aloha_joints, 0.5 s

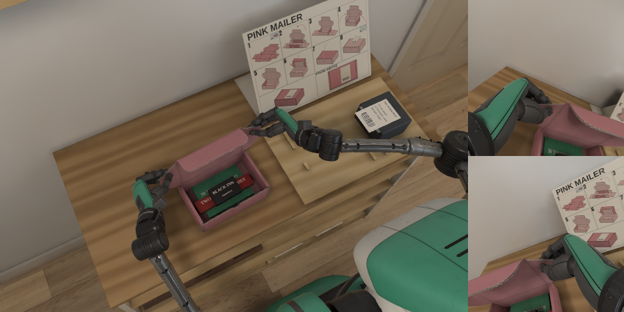R joints 67 37 -70 110 16 -50 127, 590 34 969, 34 80 -50, 92 -39 0, 0, tips 15 40 124, 22 52 125, 4 55 125, -13 58 122, -28 51 110. L joints 16 24 18 112 52 -64 46, 571 298 971, 43 -75 -51, -87 -49 -1, 0, tips 15 -40 124, 20 -52 126, 4 -54 125, -13 -58 121, -27 -49 110. Torso joints 228. Base. Camera 90 361 2004, 39 -21 -90, -45 -89 1
[0.280, 0.418, 0.321, 1.962, 0.912, -1.126, 0.798, 0.00, 0.015, -0.040, 0.124, 0.020, -0.052, 0.126, 0.004, -0.054, 0.125, -0.013, -0.058, 0.121, -0.027, -0.049, 0.110, 1.165, 0.653, -1.225, 1.911, 0.281, -0.872, 2.222, 0.00, 0.015, 0.040, 0.124, 0.022, 0.052, 0.125, 0.004, 0.055, 0.125, -0.013, 0.058, 0.122, -0.028, 0.051, 0.110, 0.228, 0.000, 0.000, 0.000]

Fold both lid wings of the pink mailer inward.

[0.185, 0.222, 0.244, 2.203, 0.303, -1.119, 1.194, 0.00, 0.019, -0.058, 0.117, 0.020, -0.041, 0.121, 0.004, -0.047, 0.121, -0.013, -0.057, 0.121, -0.027, -0.049, 0.110, 1.106, 0.458, -1.239, 1.950, -0.020, -1.394, 2.488, 0.00, 0.018, 0.059, 0.115, 0.020, 0.040, 0.121, 0.004, 0.050, 0.122, -0.012, 0.056, 0.121, -0.027, 0.049, 0.109, 0.228, 0.000, 0.000, 0.000]
